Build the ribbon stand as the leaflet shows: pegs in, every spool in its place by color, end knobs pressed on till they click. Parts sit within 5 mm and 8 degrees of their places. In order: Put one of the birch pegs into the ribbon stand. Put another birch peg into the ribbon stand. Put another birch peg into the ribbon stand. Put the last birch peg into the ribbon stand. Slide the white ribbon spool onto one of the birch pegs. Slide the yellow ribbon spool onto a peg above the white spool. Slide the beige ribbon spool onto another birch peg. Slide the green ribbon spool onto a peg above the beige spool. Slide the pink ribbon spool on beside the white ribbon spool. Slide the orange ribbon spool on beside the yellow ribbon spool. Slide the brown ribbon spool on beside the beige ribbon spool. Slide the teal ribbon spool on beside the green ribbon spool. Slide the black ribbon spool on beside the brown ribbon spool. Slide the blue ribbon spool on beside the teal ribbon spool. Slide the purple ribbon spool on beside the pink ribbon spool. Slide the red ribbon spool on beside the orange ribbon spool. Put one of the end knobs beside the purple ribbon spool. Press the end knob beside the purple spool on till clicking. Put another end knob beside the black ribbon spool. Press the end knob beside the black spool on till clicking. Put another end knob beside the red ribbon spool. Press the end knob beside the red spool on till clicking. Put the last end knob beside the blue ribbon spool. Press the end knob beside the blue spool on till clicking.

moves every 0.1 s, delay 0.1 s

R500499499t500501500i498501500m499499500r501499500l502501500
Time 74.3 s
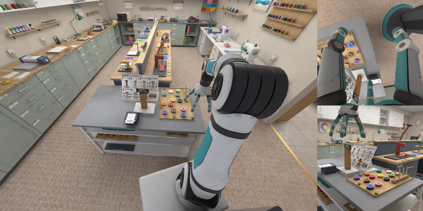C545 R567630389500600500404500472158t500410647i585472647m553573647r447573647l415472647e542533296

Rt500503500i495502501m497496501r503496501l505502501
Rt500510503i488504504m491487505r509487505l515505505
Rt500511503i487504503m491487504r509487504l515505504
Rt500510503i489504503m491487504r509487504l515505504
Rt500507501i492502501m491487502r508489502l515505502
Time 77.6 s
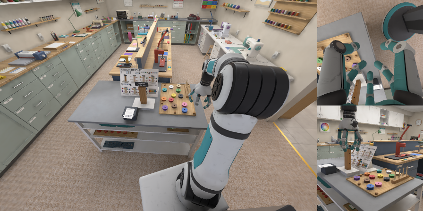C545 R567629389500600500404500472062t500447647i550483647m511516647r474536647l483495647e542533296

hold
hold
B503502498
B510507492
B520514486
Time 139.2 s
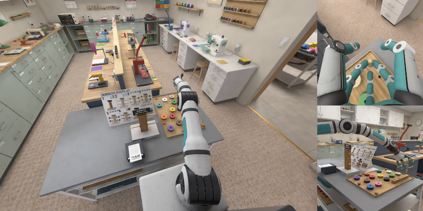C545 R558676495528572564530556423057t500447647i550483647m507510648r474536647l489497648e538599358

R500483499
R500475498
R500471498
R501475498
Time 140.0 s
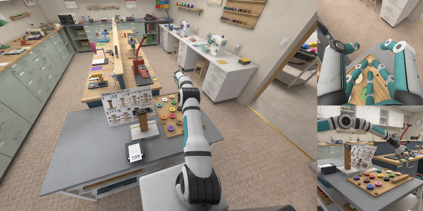C545 R558662495528572564530556423057t500447647i550483647m507510648r474536647l489497648e538591356

hold
B500504500
B499516500
B498532500
B497545500
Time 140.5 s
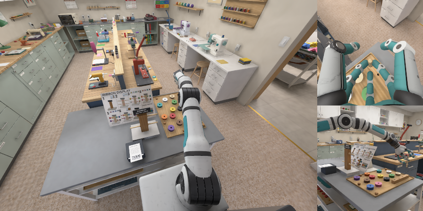C545 R557663495528572564530556423057t500447647i550483647m507510648r474536647l489497648e536591356

B497550500
R500499499500501500500 B497549500
B498540500
R503500499 B499526500
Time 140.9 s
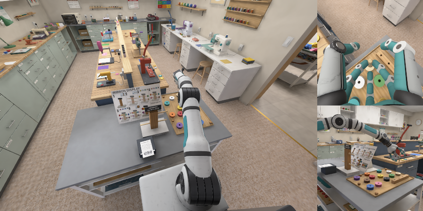C545 R558662495528572564530556423057t500447647i550483647m507510648r474536647l489497648e538591357

B500510501
hold
hold
hold
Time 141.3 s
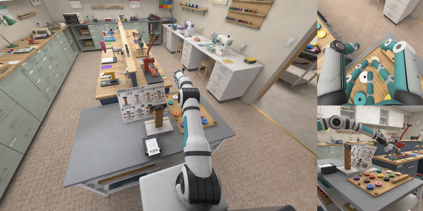C545 R559662495529572563530556423057t500447647i550483647m507510648r474536647l489497648e538592357

hold
hold
hold
hold
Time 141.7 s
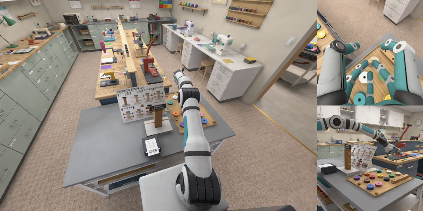C545 R558662495529572563530556423057t500447647i550483647m507510648r474536647l489497648e538592356

R494491495498499498500
R487482490497497495500
R479472485495495493500
R474467480493494491500
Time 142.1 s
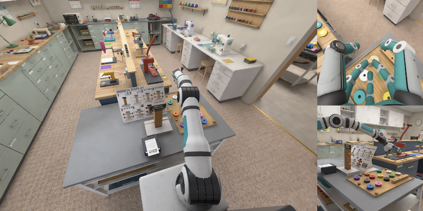C545 R555659493530572562533553422057t500447647i550483647m507510648r474536647l489497648e536588355

R470463477492494489500
R468463474492493489500
R468464472492493489500
R468466471492493488500
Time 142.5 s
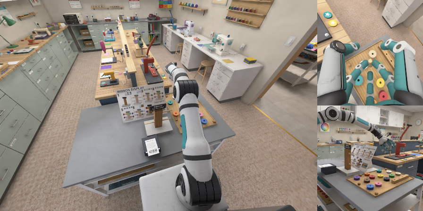C545 R544646486534574558546541421057t500447647i550483647m507510648r474536647l489497648e529574349

R466471469492493488500
R464476467492492488500
R462481466492492488500
R461487465492492488500
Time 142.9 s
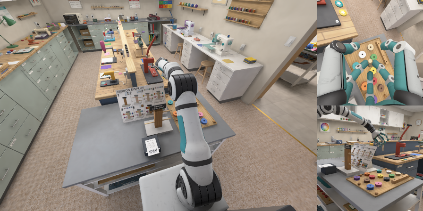C545 R528631471542573554563520425057t500447647i550483647m507510648r474536647l489497648e522563339

R460494464492491488500
R460499464492491488500
R460502464493491488500
R461506464493491488500
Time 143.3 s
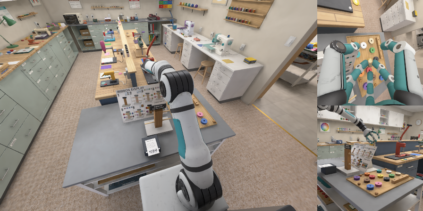C545 R510628456548571552574499433057t500447647i550483647m507510648r474536647l489497648e514556331

R462510463493491488500
R463513463494491488500
R465515463494490489500
R466517464494490489500
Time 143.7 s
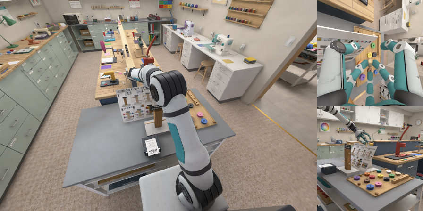C545 R493632440553566552581478445057t500447647i550483647m507510648r474536647l489497648e507553324

R467518463494490489500
R467520462494490489500
R470519461495490488500
R472520459495489488500
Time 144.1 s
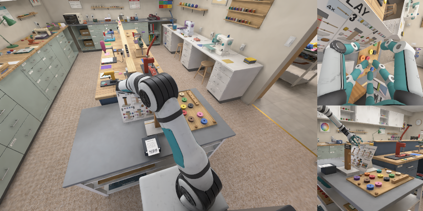C545 R479639426556562555583462459057t500447647i550483647m507510648r474536647l489497648e499553319

R475520457494489488500
R478520456494489488500
R484520456495489487500
R490518455495489487500
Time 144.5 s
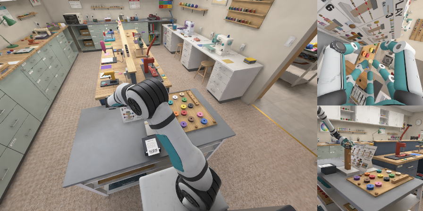C545 R466649406557555561579442479057t500447647i550483647m507510648r474536647l489497648e491554313

R497514456494489486500
R503510457494490486500
R508505462496491486500
R511499467497492487500
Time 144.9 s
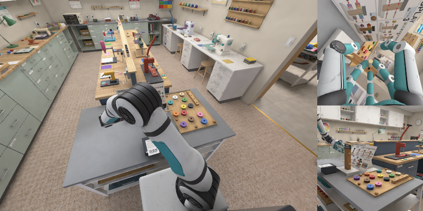C545 R463656387557548566566425497057t500447647i550483647m507510648r474536647l489497648e487553306

R510497476497494490500
R507496486498496494500
R504497493499499497500
R503498496
